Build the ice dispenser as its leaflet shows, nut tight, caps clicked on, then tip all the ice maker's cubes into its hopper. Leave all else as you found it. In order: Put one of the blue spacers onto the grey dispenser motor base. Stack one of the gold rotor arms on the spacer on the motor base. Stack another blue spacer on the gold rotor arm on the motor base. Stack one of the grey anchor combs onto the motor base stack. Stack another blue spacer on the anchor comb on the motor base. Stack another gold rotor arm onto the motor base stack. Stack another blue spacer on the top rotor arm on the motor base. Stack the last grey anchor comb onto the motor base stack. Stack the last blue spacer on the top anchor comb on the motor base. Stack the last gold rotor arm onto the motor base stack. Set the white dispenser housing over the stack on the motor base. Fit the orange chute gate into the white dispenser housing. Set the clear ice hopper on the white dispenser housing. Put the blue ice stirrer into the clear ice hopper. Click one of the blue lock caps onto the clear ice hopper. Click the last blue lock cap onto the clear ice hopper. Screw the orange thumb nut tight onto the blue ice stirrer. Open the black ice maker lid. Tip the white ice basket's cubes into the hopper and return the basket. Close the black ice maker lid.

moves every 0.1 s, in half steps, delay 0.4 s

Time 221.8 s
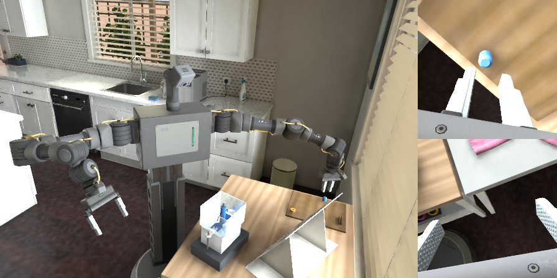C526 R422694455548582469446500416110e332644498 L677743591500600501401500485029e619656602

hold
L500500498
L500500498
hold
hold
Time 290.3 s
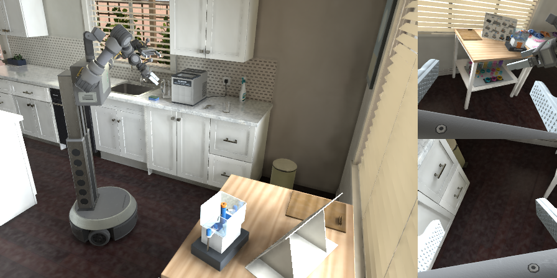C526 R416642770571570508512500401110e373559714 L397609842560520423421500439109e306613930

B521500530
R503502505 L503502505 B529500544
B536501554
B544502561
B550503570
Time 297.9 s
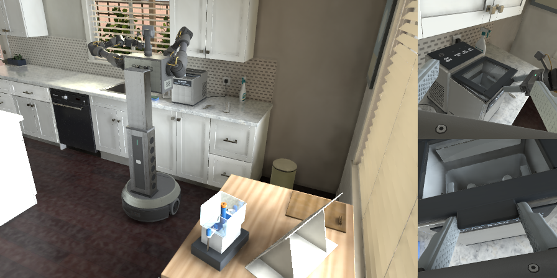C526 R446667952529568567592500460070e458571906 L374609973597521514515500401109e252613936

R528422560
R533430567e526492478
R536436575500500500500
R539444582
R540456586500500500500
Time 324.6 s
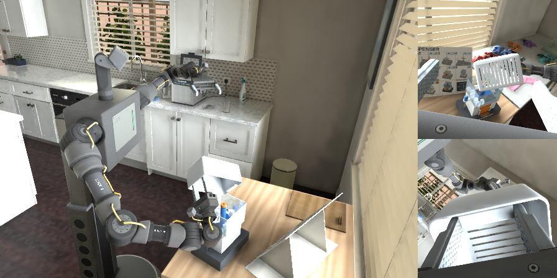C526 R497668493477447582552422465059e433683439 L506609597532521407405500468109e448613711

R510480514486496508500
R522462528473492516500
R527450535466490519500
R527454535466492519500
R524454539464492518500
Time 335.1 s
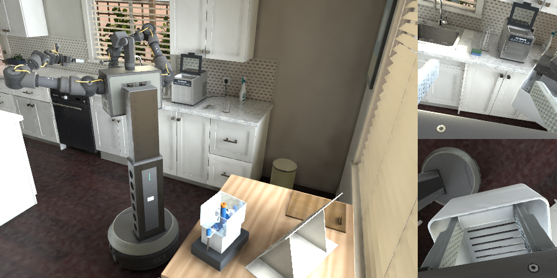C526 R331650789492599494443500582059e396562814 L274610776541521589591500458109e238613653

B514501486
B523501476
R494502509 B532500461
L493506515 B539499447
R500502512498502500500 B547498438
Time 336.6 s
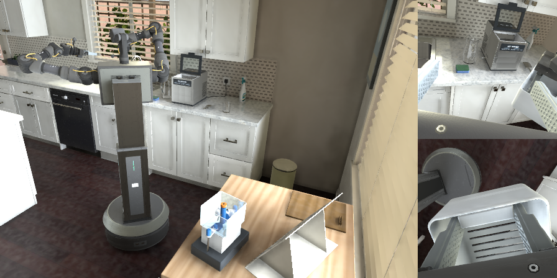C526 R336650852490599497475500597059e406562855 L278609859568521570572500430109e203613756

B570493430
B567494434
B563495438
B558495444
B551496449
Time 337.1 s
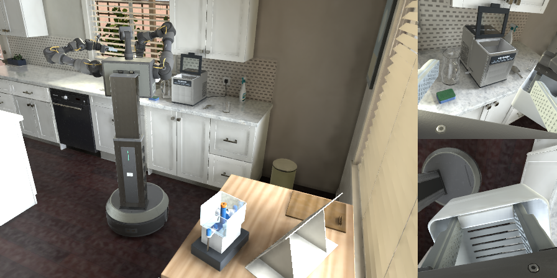C526 R361650895489599500505500600059e428562877 L308610919586521547548500412109e205613842

B544496457
B536497466
L496496489 B528498475
R495496491 B520498486
L491496492 B512498494
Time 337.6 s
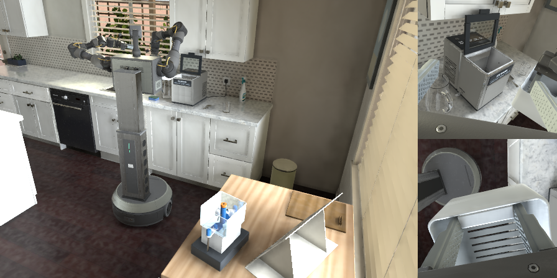C526 R387650923490599502527500596059e449562890 L342610959594521526527500404109e224613907

R493498495
R494498497
hold
hold
hold
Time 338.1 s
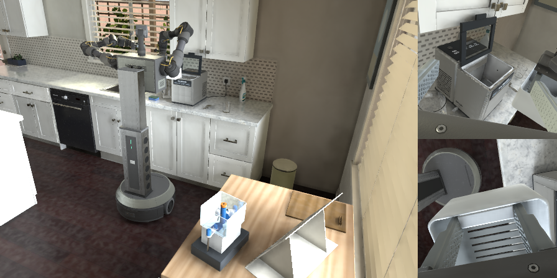C526 R401650933490599503536500593059e459562894 L358609973596521517517500402109e236613932

hold
L502502502
hold
hold
hold
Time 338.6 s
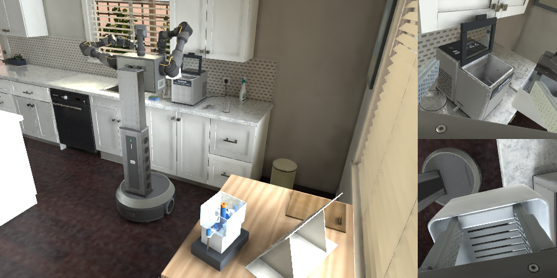C526 R400650933490599504536500593059e458562895 L357609972596521517518500402109e236613932

R520500524 B500500500
R538504549500502500500
R550504565
R550504565
R546504563500502498500
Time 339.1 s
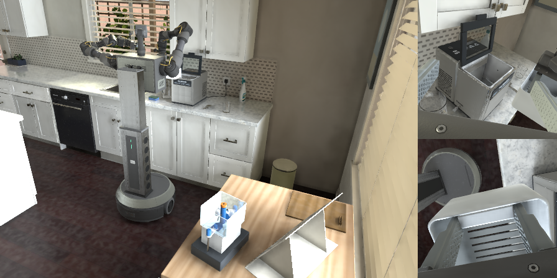C526 R400650933490599504536500593059e459562895 L357609972596521517518500402109e236613932

R545504560
R545502560
R546502561502502500500
R546504561
R548504563500504500500
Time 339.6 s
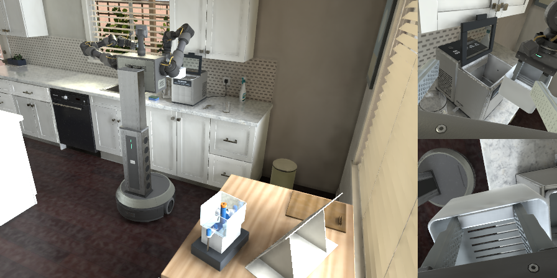C526 R412651949490599503537501593059e460566899 L358609972596521517518500402109e236613932

R546504563
R545504560500502498500
R545502560
R546502563
R546504563500502498500
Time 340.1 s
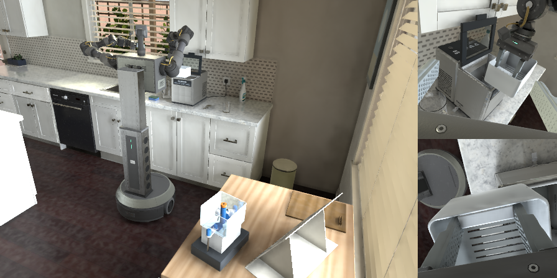C526 R423652963490599504538501592059e459569903 L358609972596521517518500402109e236613932

R545504558
R528502537502502500500
hold
hold
hold
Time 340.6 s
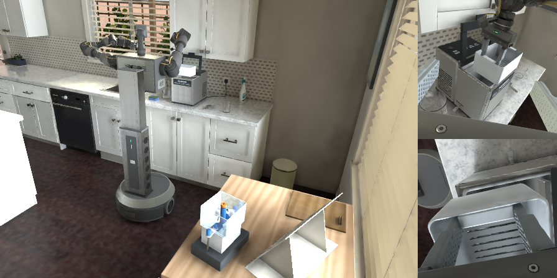C526 R435653981491599503540501592059e451578912 L357609972596521517518500402109e236613932

hold
hold
hold
R502502502
hold
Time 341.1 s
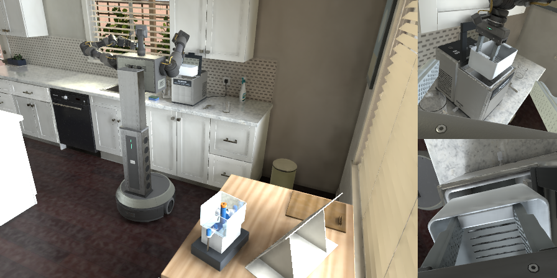C526 R438653984490599505540500592059e451579912 L357609972596521517518500402109e236613932

R500500498
hold
hold
hold
R500514500
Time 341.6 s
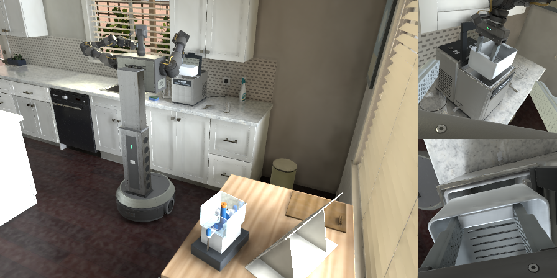C526 R438654984490599504540500591059e451579912 L357609972596521517518500402109e236613932

R500528498
R500538498
R500538498
R500546498
R500552498e519536517
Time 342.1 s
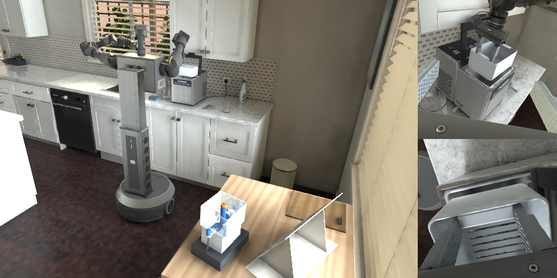C526 R437655984490599504540500592059e451579913 L357609972596521517518500402109e236613932

R498566498498500498500e521548522
R500574500
R502578500
R500578500
R500576498
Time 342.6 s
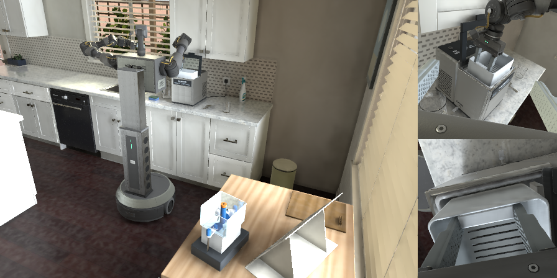C526 R437667984490599505540500592059e455585915 L357609972596521517518500402109e236613932

R500574498
R500566498
R500552498e512546510
R500536500e511538508
R502522500e505524505
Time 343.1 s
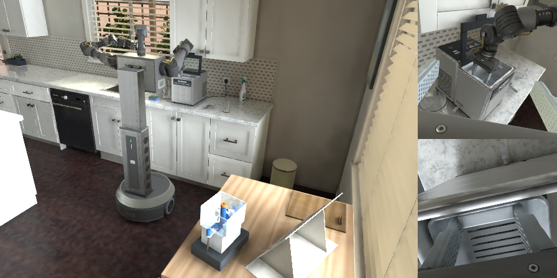C526 R438687984491600504540500592059e459597920 L357609972596521517518500402109e236613932

R500508500e502506500
R498504498500500500513
hold
hold
hold
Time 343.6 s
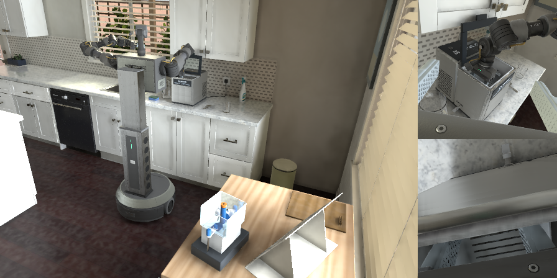C526 R438698984491600504540500591059e461607923 L358609972596521517518500402109e236613932

hold
hold
hold
hold
hold
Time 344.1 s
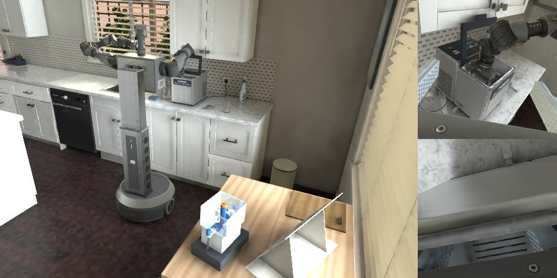C526 R438698984491600504540500591072e461607923 L357609972596521517518500402109e236613932

R502498498
hold
R500498498
hold
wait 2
R500454500
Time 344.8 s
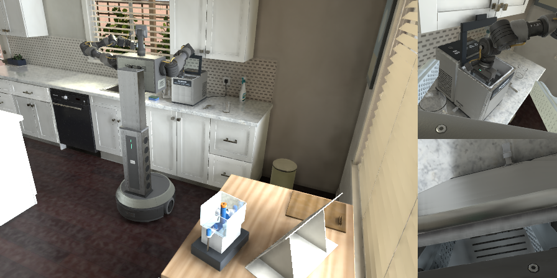C526 R438698984491600504540500591072e462607923 L357609972596521517518500402109e236613932

R500408500
R500378500
R501386494500502500516
R501400492503510505500
R504418489507520507500
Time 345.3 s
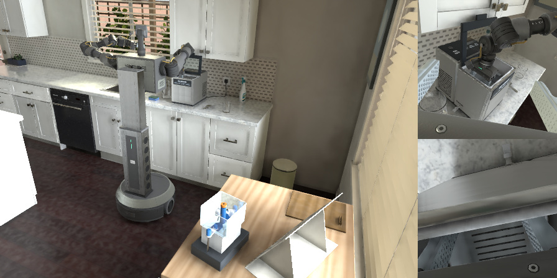C526 R438692984491599504540500591072e461605922 L358609973596521517518500402109e236613932

R511434484509530510500
R513440482510536510500
R512446480512538512500
R508446477512536512500
R510446479512536512500
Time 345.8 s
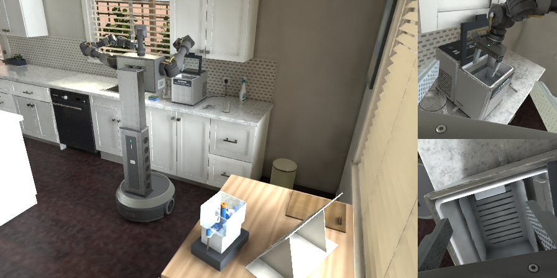C526 R438666982488599509549498587088e462589915 L357609972596521517518500402109e236613932

R509446483512536512500
R513450486512538512500
R516450491512538512500
R517454495512536512500
R516454501512536510500e521484469
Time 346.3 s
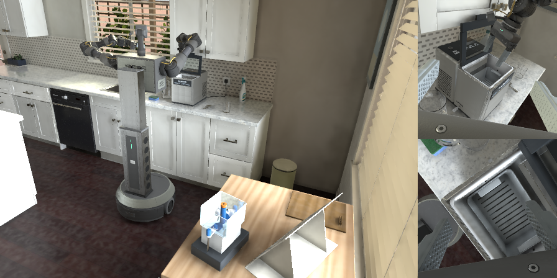C526 R441651976483595525577496564088e480582902 L357609972596521517518500402109e236613932

R519456505513538508500e513480474
R523458510513538504500
R526460517516536501500
R527462521516536499500
R530466525516538499500
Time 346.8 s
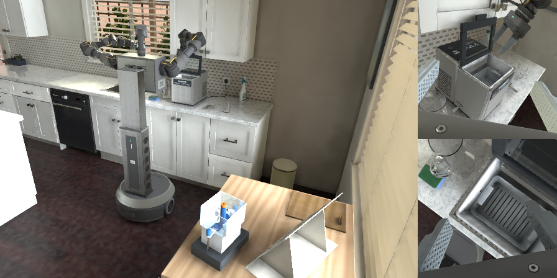C526 R445640976485591540592499538088e487580895 L358609972596521517518500402109e236613932

R531466530518538499500
R533468532518536499500
R533468534516536499500
R535468534516538499500
R535468534516538499500
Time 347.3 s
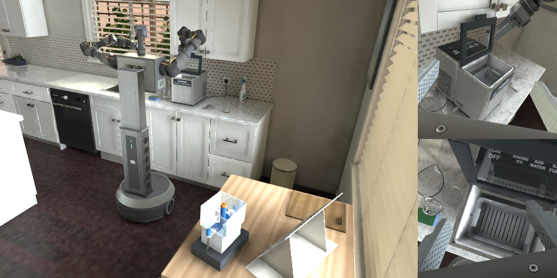C526 R452631980500584555600497505088e487576892 L357609972596521517518500402109e236613932

R535470534518538499500e458478509
R531470532516536499500e454476508
R521478520511522498500e467484504
R509490508504508499500
hold
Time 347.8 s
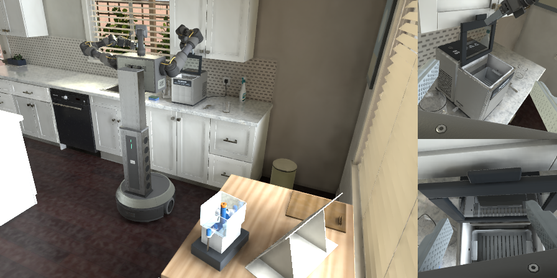C526 R460622989519575563596498473088e481573894 L357609972596521517518500402109e236613932

hold
hold
hold
R502510511
R508518522
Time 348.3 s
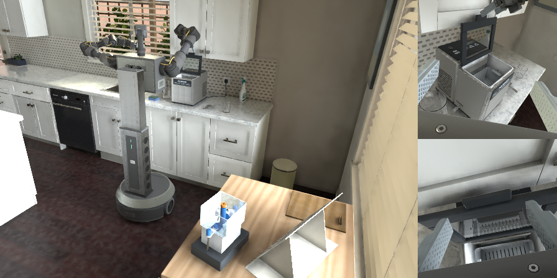C526 R464619993529571565592500460088e474570895 L357609972596521517518500402109e236613932

R513522529500502500500
R513522529
R512522526
R510520524
R508512515
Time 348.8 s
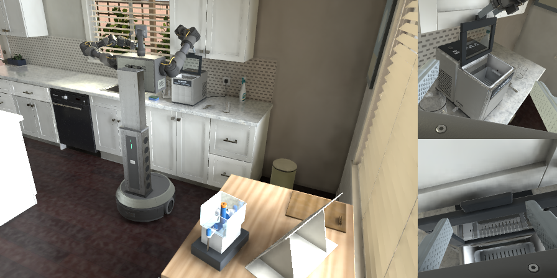C526 R465621995529571565592499460088e474571897 L357609972596521517518500402109e236613932

hold
hold
R500500498500500500477
hold
hold
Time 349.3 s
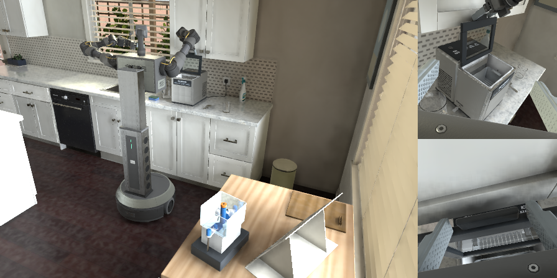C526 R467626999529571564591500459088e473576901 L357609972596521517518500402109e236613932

hold
hold
hold
hold
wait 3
R497500493502500500494
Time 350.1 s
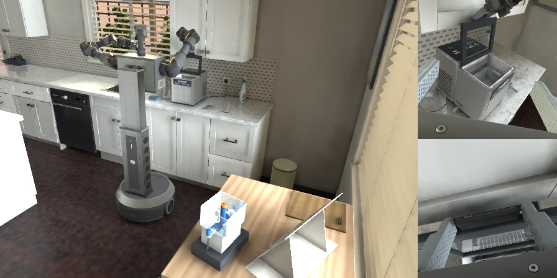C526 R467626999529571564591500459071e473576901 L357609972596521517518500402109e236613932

R482500460
R466502425
R458512404
R456522401498500500500e511464457
R459534408e499460459
R461544410498500500500e495470471
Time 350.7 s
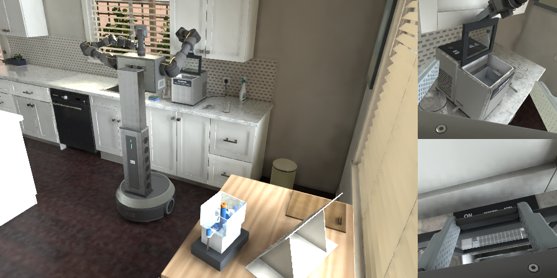C526 R465626994529569566591500459070e477573897 L358609972596521517518500402109e236613932

R461554416498500500500e489476480
R464564423e475476490
R467574430498500500500e468486507
R471582434e469502525
R475588445e465516541
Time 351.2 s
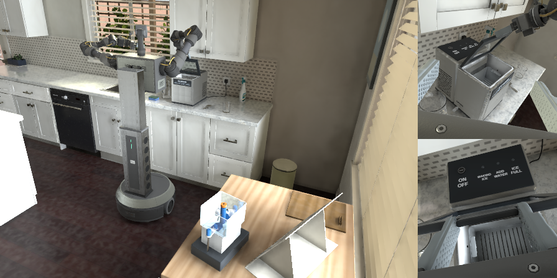C526 R454634971530568567591500460070e478566889 L357609972596521517518500402109e236613932

R479594454500500500500e453522551
R484596465e434520556
R488592474e431528557
R492574485e451534548
R495560491498500502500
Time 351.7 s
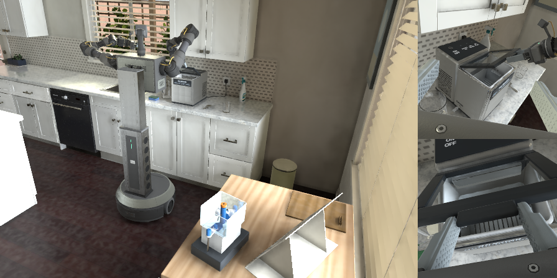C526 R448652956530568567591500460070e471565893 L357609972596521517518500402109e236613932

R499538496
R498524498
R500516500
R500514500
R500512500
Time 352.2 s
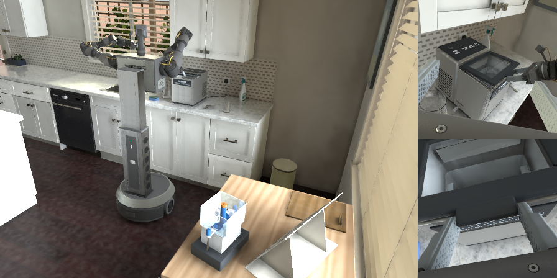C526 R445672951530567568591500460070e456574907 L357609972596521517518500402109e236613932

R500508500
R500506500
R500506500
R500508502
R500508502
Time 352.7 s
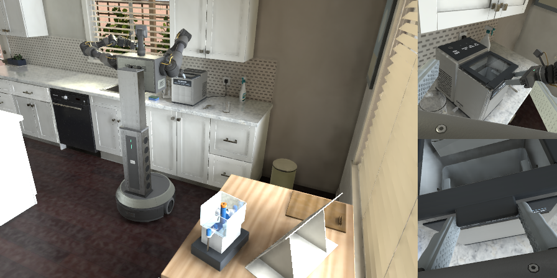C526 R445674951530567568591500460070e455576909 L357609972596521517518500402109e236613932

R500506502
R500506502
hold
hold
R500502502500500500500
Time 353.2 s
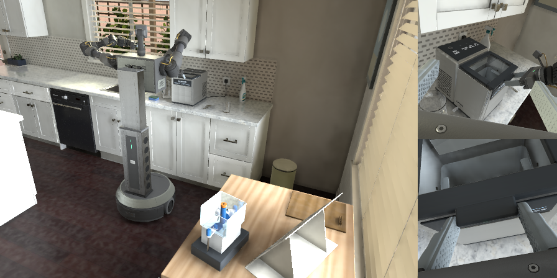C526 R445676951530567568591500460070e455577910 L357609972596521517518500402109e236613932

hold
hold
hold
R500500500
hold
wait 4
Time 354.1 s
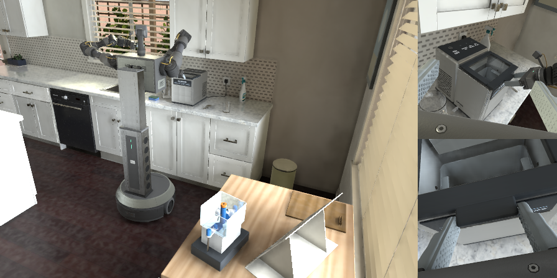C526 R445676951530567568591500460070e454578911 L357609972596521517518500402109e236613932

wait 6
R500500500500500500516
hold
hold
hold
R500498498
R497478493
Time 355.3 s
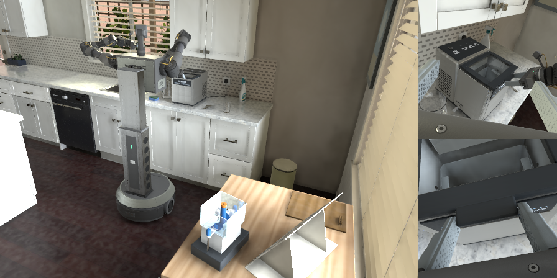C526 R445676951530567568591500460078e454578911 L357609972596521517518500402109e236613932

R496454489500500500524
R496434489498500500500
R499422494498500502500
R505412507496500501500
R509406518495500503500e556448420
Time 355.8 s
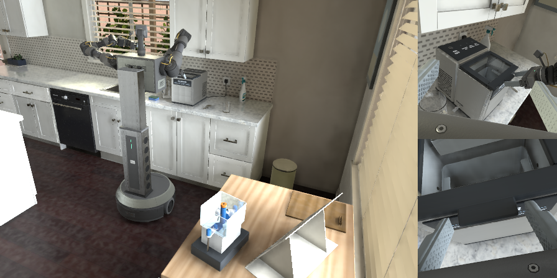C526 R445672950530567568591500460100e455574908 L357609972596521517518500402109e236613932

R512402524495500503500
R510402524495500503500
R506434515496500501500
hold
hold
